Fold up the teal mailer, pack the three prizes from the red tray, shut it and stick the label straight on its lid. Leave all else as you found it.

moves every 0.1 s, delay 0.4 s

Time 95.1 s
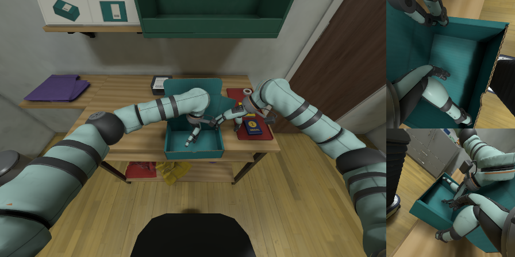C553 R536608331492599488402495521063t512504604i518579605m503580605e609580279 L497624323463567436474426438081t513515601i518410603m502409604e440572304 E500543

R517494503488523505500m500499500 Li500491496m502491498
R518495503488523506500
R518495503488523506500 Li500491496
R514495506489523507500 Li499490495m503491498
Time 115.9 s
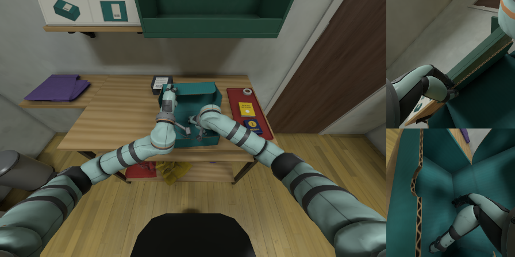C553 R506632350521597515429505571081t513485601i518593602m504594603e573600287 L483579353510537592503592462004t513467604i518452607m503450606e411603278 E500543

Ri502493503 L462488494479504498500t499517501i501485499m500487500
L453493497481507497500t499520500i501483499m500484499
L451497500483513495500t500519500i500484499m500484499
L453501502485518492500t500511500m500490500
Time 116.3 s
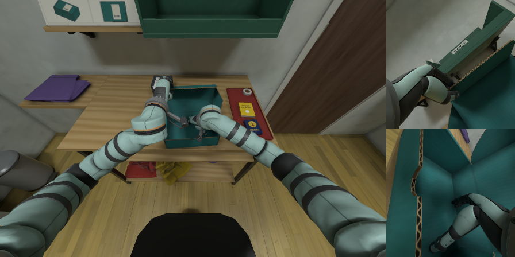C553 R506633350521597515429504571081t513485601i518593602m504594603e573600287 L477572348512568572505572431016t513474604i517446606m503445606e415603281 E500543

L456504502487521490500i500495500m500495500
L461507502488522490500
Ri503494502 L469513501489523491500
L477521499491524491500e490500486
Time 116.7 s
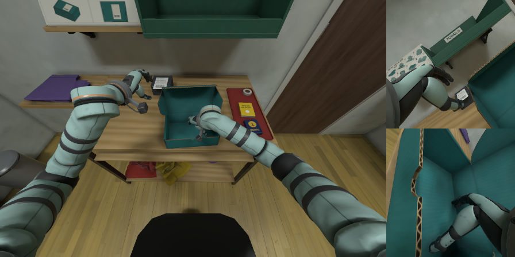C553 R506633350521597515429504571081t513485601i518593602m504594603e573600287 L457572348529582549494552415056t513495605i517426605m503426605e397596274 E500543

L482526499492524491500e501507494
R502504500 L486528499492525491500e506506502
R502497501i503494501 L487528498493525491500e509503509
R502491502498501498500 L488526497493523492500
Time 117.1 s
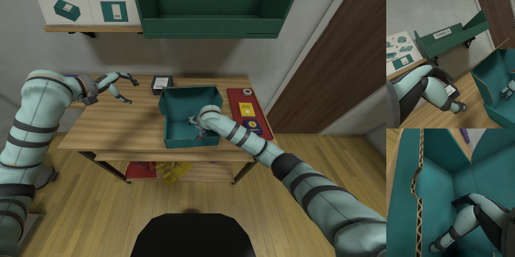C553 R506633350521597515429504571081t513485601i517593602m504594603e574600287 L443578347553582520471540413059t513496605i518425605m503425605e385592264 E500543

R501491502 L493514497496515495500
Ri499503500 L499503498
Ri498506499
hold
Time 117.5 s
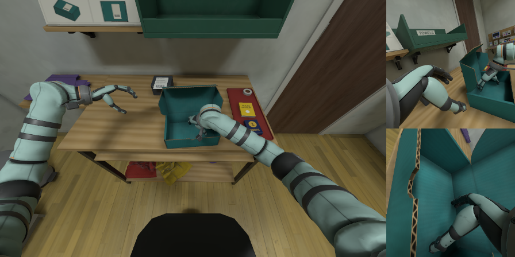C553 R506631350522596514430506571081t513485601i520588603m504593603e573599287 L437590345566574489446537424059t513496605i518425605m503425605e388593266 E500543

hold
Ri499501499 L501499499
hold
R501499500
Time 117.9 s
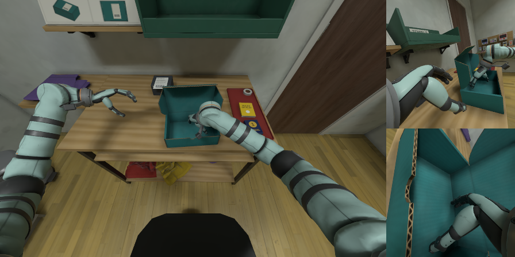C553 R506630350523596513430507571081t513485601i519592603m504594603e573599288 L436591345567573486443537427059t513496605i518425605m503425605e389593267 E500543

hold
hold
hold
B501500500
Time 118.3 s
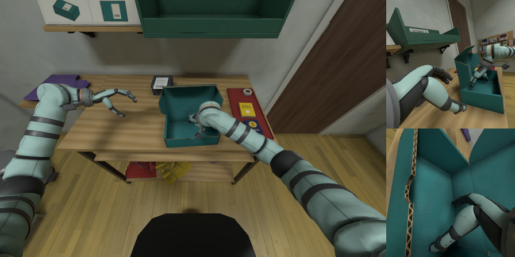C553 R506630350523596513430507571081t513485601i518593602m504594603e573598288 L436592345566573486443537427059t513496605i518425605m503425605e389593267 E500543

B502500500
R501499499 B504500500
B506500500
B507500500
B508500499
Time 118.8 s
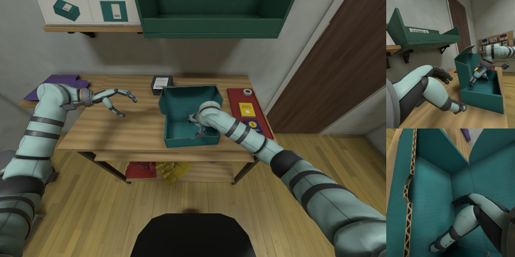C553 R506630350523596513430507571081t513485601i518593602m504594603e573598288 L436592345566573486443537427059t513496605i518425605m503425605e389593267 E500543

L501498499 B509500499
Rm499500500 B509500500
B510500500
B510500500
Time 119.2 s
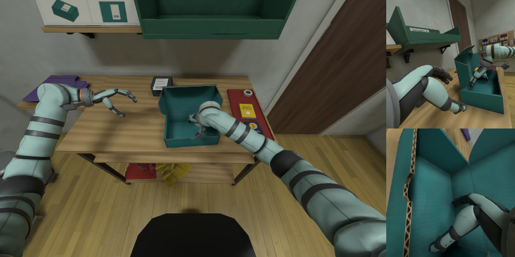C553 R506630350523596513430507571081t513485601i518593602m504594603e573598288 L436592345566573486443537427059t513496605i518425605m503425605e389593267 E500543

B510500500
B509500500
B509500499
B508500499
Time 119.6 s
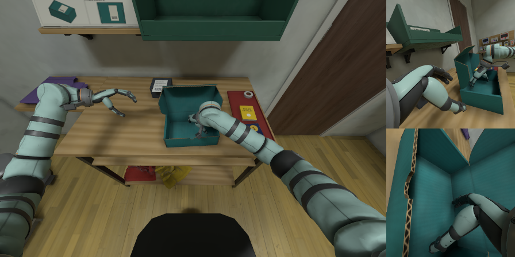C553 R506630350523596513430507571081t513485601i518593602m503593603e573598288 L436592345566573486443537427059t513496605i518425605m503425605e389593267 E500543

B507500500
Rm500501499 B505500500
B504500500
hold
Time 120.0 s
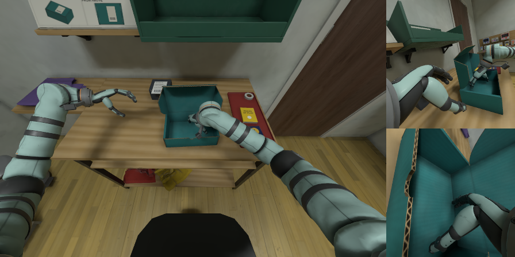C553 R506630350523596513430507571081t513485601i518593602m503593603e573598287 L436592345566573486443537427059t513496605i518425605m503425605e389593267 E500543

hold
Rm500500501 B501500500
B503500500
B504500500
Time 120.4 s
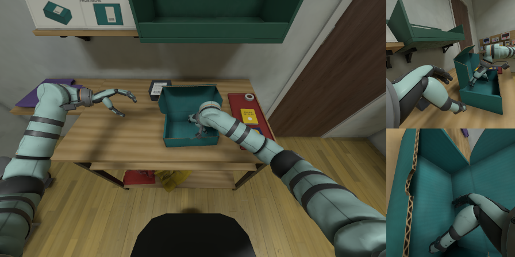C553 R506630350523596513430507571081t513485601i518593602m503594602e573598287 L436592345566573486443537427059t513496605i518425605m503425605e389593266 E500543

B506500500
B507500500
B508500499
Rm500500499 B509500499
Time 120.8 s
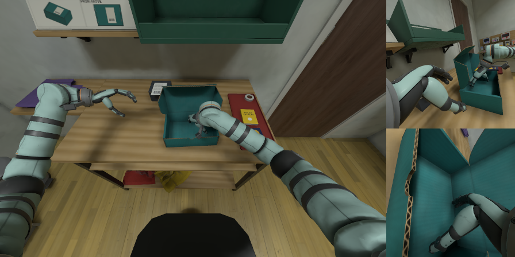C553 R506630350523596513430507571081t513485601i518593602m503594603e573598288 L436592345566573486443537427059t513496605i518425605m503425605e389593267 E500543

B510500500
B510500500
B510499500
Rm500501500 B510499500
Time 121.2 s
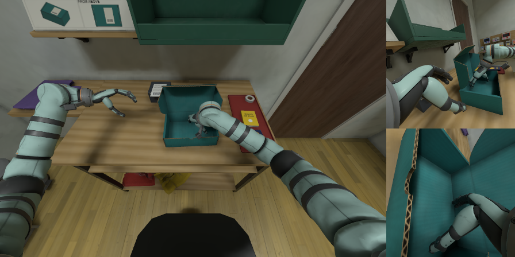C553 R506630350523596513430507571081t513485601i518593602m504593603e573598288 L436592345566573486443537427059t513496605i518425605m503425605e389593267 E500543

B509500500
B509500499
Rm499501500 B508500499
B506500500
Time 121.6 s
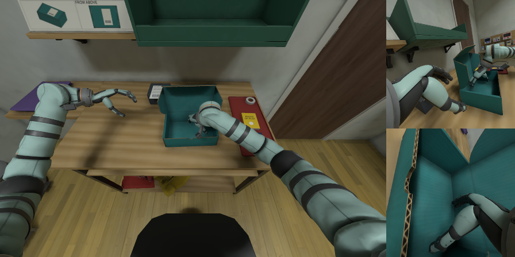C553 R506630350523596513430507571081t513485601i518593602m504593603e573598288 L436592345566573486443537427059t513496605i518425605m503425605e389593267 E500543

B505500500
B504500500
hold
hold
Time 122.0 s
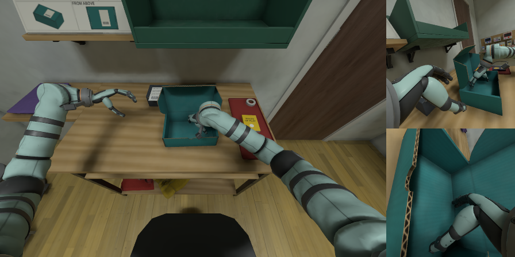C553 R506630350523596513430507571081t513485601i518593602m503594603e573598287 L436592345566573486443537427059t513496605i518425605m503425605e389593266 E500543

B502500500
Rm500499500 B506500500
B508500500
B508500500
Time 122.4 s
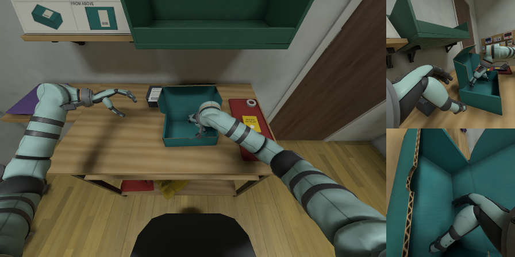C553 R506630350523596513430507571081t513485601i518593602m503594603e573598287 L436592345566573486443537427059t513496605i518425605m503425605e389593266 E500543

B508500499
Rm500501500 B506500499
hold
hold
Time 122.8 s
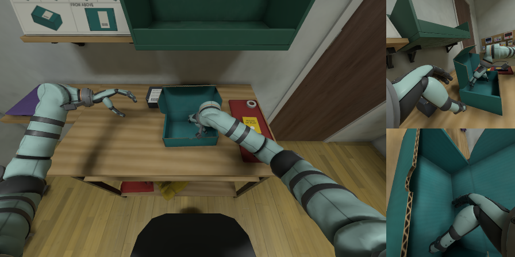C553 R506631350523596513430507571081t513485601i518593602m503593603e573598287 L436592345566573485443537427059t513496605i518425605m503425605e389593267 E500543

R500496496i500501500m500501500
R498490489500502500500t500496497i500505497m500504497
R497481481500505501500
R503468479497509508500i500503498m500503498
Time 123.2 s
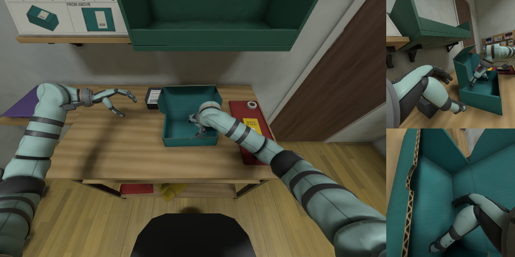C553 R506630350523596513430507571081t513485601i518593602m503594603e573598287 L436592344566573486443537427059t513496605i518425605m503425605e389593266 E500543

R510459479493511515500
R518461481493509516500
R526468484494504513500
R536480487496496508500
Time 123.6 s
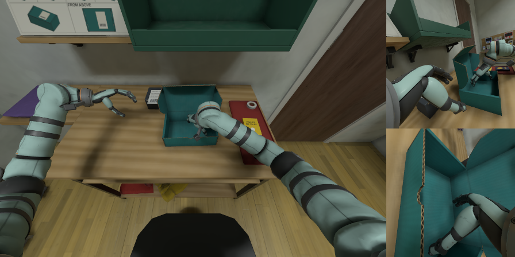C553 R506622344519598510435505576081t513482599i518598599m503598600e574599286 L436592345566573486443537427059t513496605i518425605m503425605e389593267 E500543

R544491490498489503500
R549496491499485501500
R550497492499484500500e536496478
R550498494499484500500e530496479
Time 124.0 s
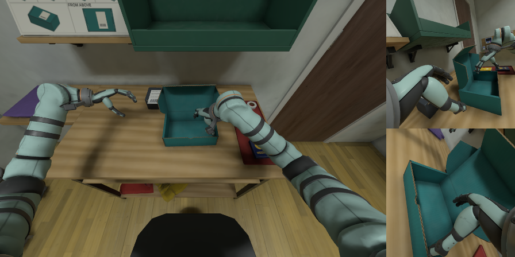C553 R516610337501600501439499579081t513481598i518598599m503598600e586599283 L436592345566573486443537427059t513496605i518425605m503425605e389593267 E500543

R549499498499483500500e526493482
R547501507500481500500e518491491
R545502517500480499500e509490501
R542504523500480499500
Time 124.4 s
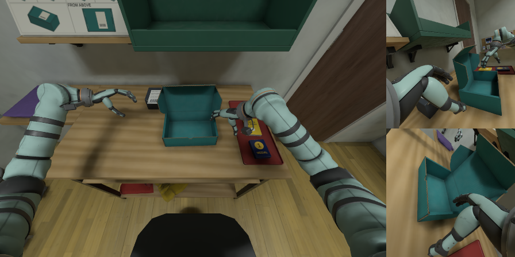C553 R537609333500600500422499563081t513481598i518598599m503598600e601597273 L436592345566573486443537427059t513496605i518425605m503425605e388593267 E500543

R541504526500479500500
R541504526500479500500
R539506525501480499500
R531515520501484499500
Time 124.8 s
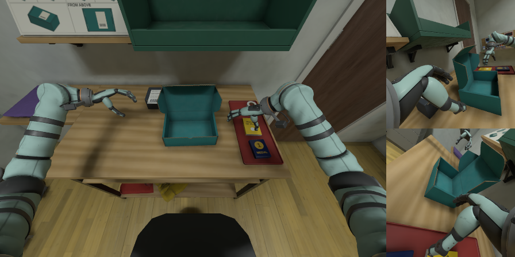C553 R556610340500600500407500537081t513481598i518598599m503598600e607593272 L436591345566573486443537427059t513496605i518425605m503425605e388593267 E500543

R521522513501489498500
R510515506501495498500
hold
R500499499500500499500
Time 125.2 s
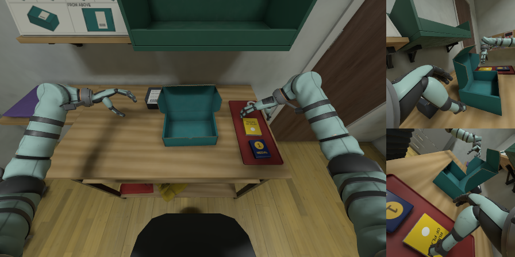C553 R573615351498600500400498509081t513481598i518598599m503598600e603586281 L436591345566573486443537427059t513496605i518425605m503425605e388593267 E500543

hold
hold
hold
R500498499
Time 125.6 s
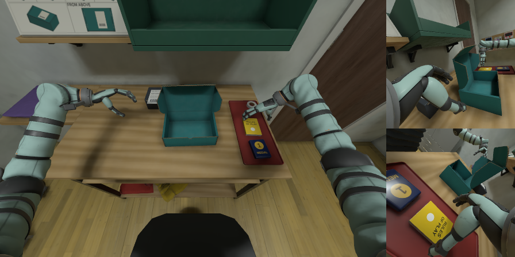C553 R575619352500600500400500504081t513481598i518598599m503598600e601585283 L436591345566573486443537427059t513496605i518425605m503425605e388593267 E500543

R500497499 L501498499
R499497499
hold
R500498498
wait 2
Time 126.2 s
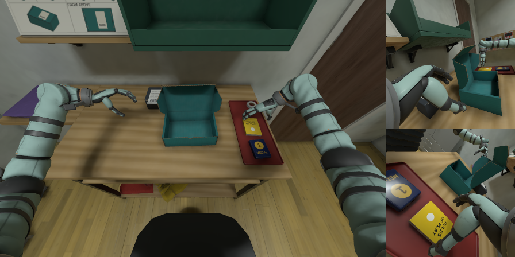C553 R575619352500600500400500504081t513481598i518598599m503598600e601585283 L436591345566573486443537427059t513496605i518425605m503425605e388593267 E500543

R499513498t500504503i500496503m500495503
R498526498500501500500
R499527498i500494503m500495503
R499522498t500503501i500493503m500495502
R500512498t500506503i500494503m500495502
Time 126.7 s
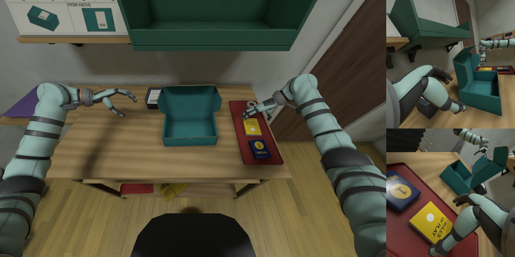C553 R575619352500600500400500504081t513481598i518598599m503598600e600586282 L436591345566573486443537427059t513496605i518425605m503425605e388593267 E500543

R500503498t500505502m500495501
Ri500497502m500496501
Rt500504501i500496501m500494500
Rt500502501i500495501m500494500
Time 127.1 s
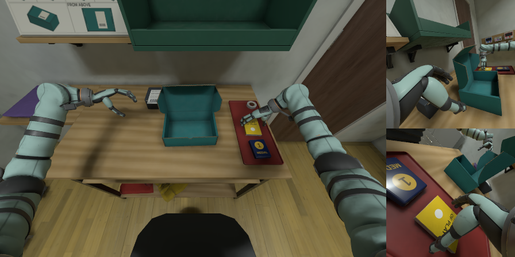C553 R575631352500600500400500505081t513486601i518590603m503591604e598590281 L436591345566573486443537427059t513496605i518425605m503425605e388593267 E500543

Rt500502501i500494500m500495500
Rt500507501i500495500m500495500
Ri500496499m500495500
Rt500502500i500495500m500495500
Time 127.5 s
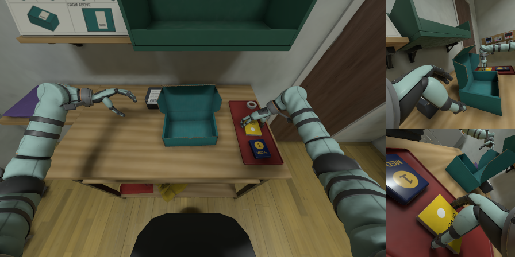C553 R575631352500600500400500505081t513492604i518585605m503585605e598591281 L436591345566573486443537427059t513496605i518425605m503425605e388593267 E500543

Rt500504501i500497501m500498500
Rt500513502i500493501m500496500
Rt500523502i500488501m500495500
Rt500523502i500487501m500493500
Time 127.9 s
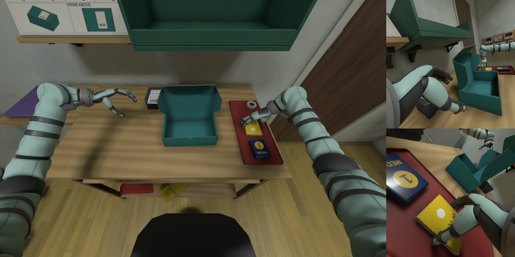C553 R575631352500600500400500505072t513495604i518580605m503580605e598591281 L436591345566573486443537427059t513496605i518425605m503425605e388593267 E500543

Rt500523501i500486500m500492500
R499495498
R496481496501500500500i499485500m500491500
R491468493502500500500t501522501e506497497
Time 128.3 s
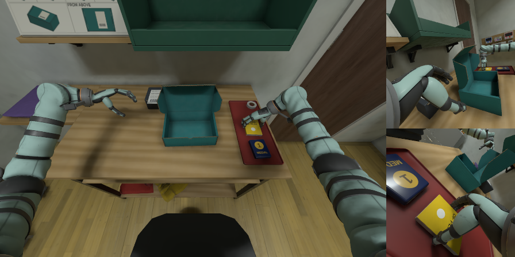C553 R575631352500600500400500505070t513496605i518579605m503579605e598591281 L436591345566573486443537427059t513496605i518425605m503425605e388593267 E500543

R480467485503499500500
R469472476504499500500
R463476471505499500500
R460477471505498501500
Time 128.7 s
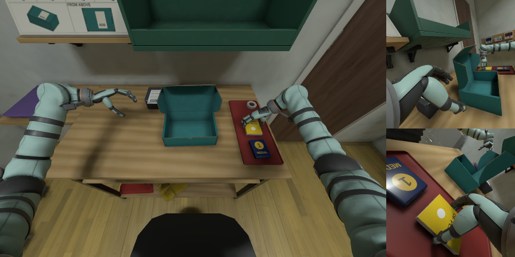C553 R573626351500600501400500505070t513497605i518579605m503579605e600590280 L436591345566573486443537427059t513496605i518425605m503425605e388593266 E500543

R458479471505498501500
R457481473505498501500e494509498
R455485482505498501500e485510506
R452490493505498501500e477508514
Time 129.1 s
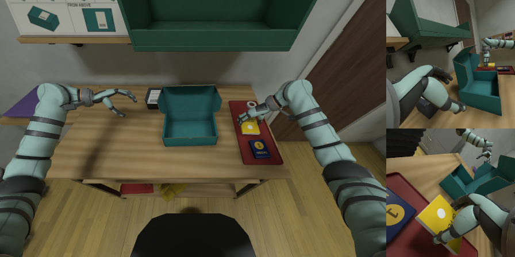C553 R560615341501600508400501504070t513497605i517579605m503579605e604593274 L436591345566573486443537427059t513496605i518425605m503425605e388593267 E500543

R448495501504498501500e470507518
R447498506504499501500e464506520
R447499508505499501500e461505519
R447498508505499501500e459504517 L501498498
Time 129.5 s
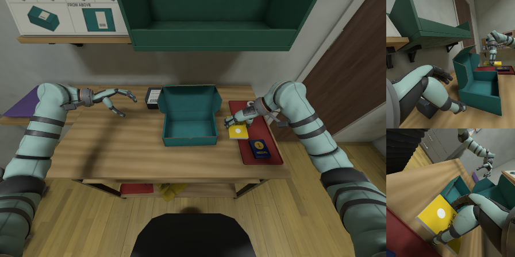C553 R540607333501599517400501501070t513497605i517579605m503579605e599596276 L436591345566573486443537427059t513496605i518425605m503425605e388593267 E500543

R447498507505499501500e458502516
R448499507505498500500e458500514
R450502508505498500500e458500510
R455506507504499501500
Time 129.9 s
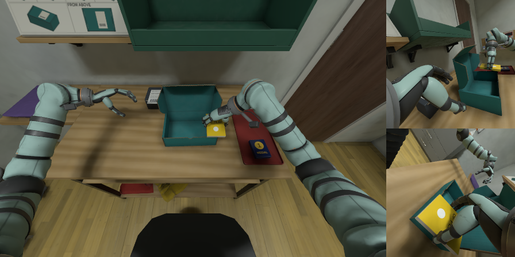C553 R517607336500597523400500499070t513497605i517579605m503579605e583598284 L436591345566573486443537427059t513496605i518425605m503425605e389593267 E500543

R469519505501500501500
R484531503497500500500
R494536502489500500500
R499535502483500500500e492493506
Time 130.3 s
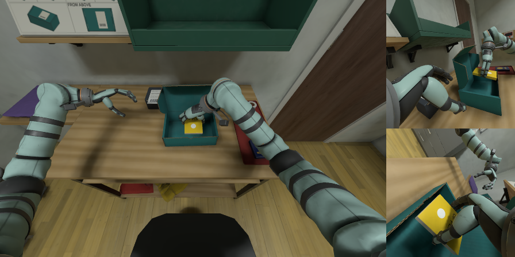C553 R495608340500596529400501497070t513497605i517579605m503579605e566598289 L437591345566573486443537427059t513496605i518425605m503425605e389593267 E500543

R501531502482500500500e493489509
R502525502486500500500e492490508
R501513500492500500500
R501502499
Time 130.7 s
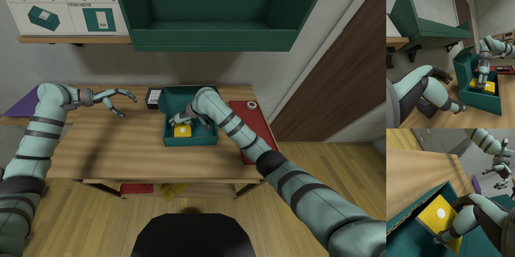C553 R488622342500598518400500497070t513497605i517579605m503579605e560598289 L437591345566573486443537427059t513496605i518425605m503425605e389593267 E500543

hold
hold
hold
hold
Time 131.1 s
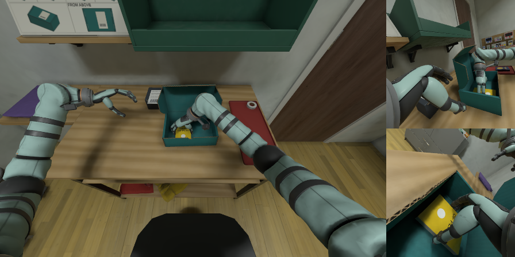C553 R488632342500600499400500497070t513497605i517579605m503579605e559596291 L437592345566573486443537427059t513496605i518425605m503425605e389593266 E500543

hold
R502498499
hold
hold
hold
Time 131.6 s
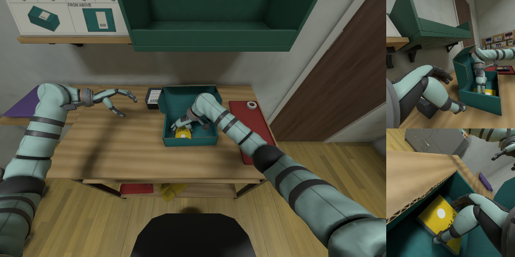C553 R488631342500600500400500497070t513497605i517579605m503579605e558596291 L437592345566573486443537427059t513496605i518425605m503425605e389593267 E500543

Rt500511501i500493501m500496500
Rt499500500i500500501m500499500
R501497499t500499500i500501500m500501500
R501494499502500500500t500499500i500501500m500502500
R501483497509500500500t500499500i500502499m500502500
R501472496516500501500t500498500i500503500m500503500
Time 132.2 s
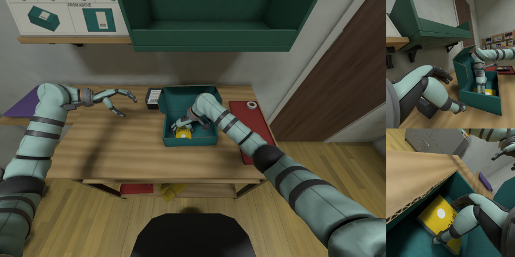C553 R488632342500600500400500497071t513496605i517580606m503580605e559596291 L437592345566573486443537427059t513496605i518425605m503425605e389593267 E500543

R502470495520500501500t500492497i500510498m500510499
R502471495519500501500t500488495i500513496m500514497
R506466496511500501500t500491496
R513464496t500496498
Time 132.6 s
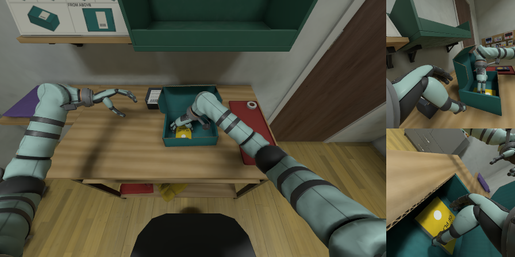C553 R488625342500599513400500497076t513493604i517582605m503582605e563597290 L437592345566573486443537427059t513496605i518425605m503425605e389593266 E500543

R527474493498499500500
R541487490496499500500
R550496488495499500500e537501489
R553499487495499499500t500500499e538502485
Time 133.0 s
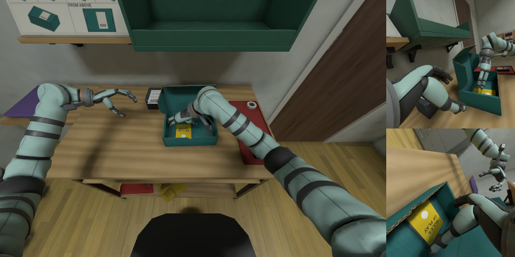C553 R491611341499595531400500497081t513482600i517594601m503595603e569595291 L437592345566573486443537427059t513496605i518425605m503425605e389593267 E500543

R553500487495499499500e539499483
R552500487495499500500e538496481
R552500487495500500500e537495479
R553500487495500499500e536493478
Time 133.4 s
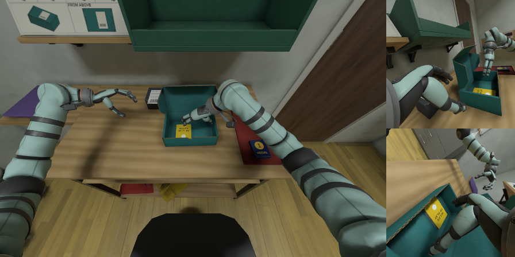C553 R510608336499597525400500495081t513483600i517595601m503596602e585594286 L437591345566573486443537427059t513496605i518425605m503425605e388593267 E500543

R554501487494499499500e533492477
R554502487494499499500e531491476
R553504487493499499500e528489477
R552506488492499499500e525488478
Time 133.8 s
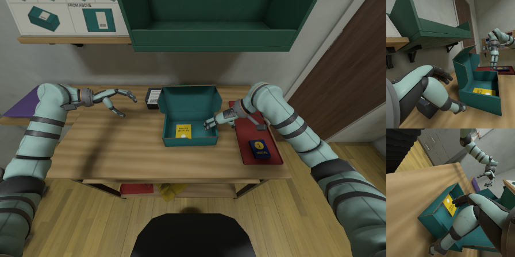C553 R533608330499598519400500495081t513483600i517595601m503596602e602593277 L436591345566573486443537427059t513496605i518425605m503425605e389593267 E500543

R552506488492499499500e522488479
R550508488492499499500
R541517490494499499500
R530524493496499500500
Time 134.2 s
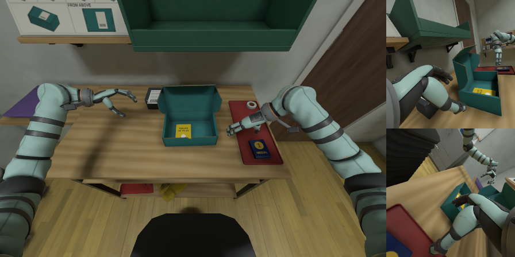C553 R556610325499599510400500493081t513483600i517595601m503596602e615588266 L436591345566573486443537427059t513496605i518425605m503425605e388593267 E500543

R516517496497500500500
R505505498
R500500499500500499500
hold
